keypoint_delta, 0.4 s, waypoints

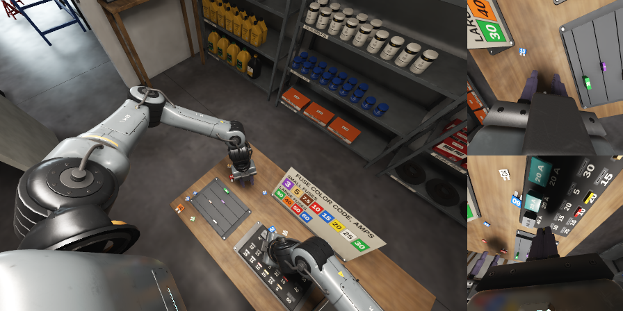R 111 782 54, -18 96 19, -28 14 -95, 4. L 62 810 309, 20 95 -22, -96 15 -23, 31. Base. Camera 892, 0 88 48, 100 0 0

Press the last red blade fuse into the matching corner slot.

R491517481551512445538506463 L541519542453505565456518531 B500500500
